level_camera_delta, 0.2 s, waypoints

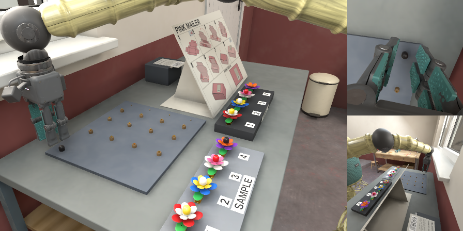R -281 333 530, 1 100 -1, -81 2 59, 29. Base. Camera 404, 0 48 88, 100 -1 0

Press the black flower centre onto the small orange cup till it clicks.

R498507502500500501500 B500500500
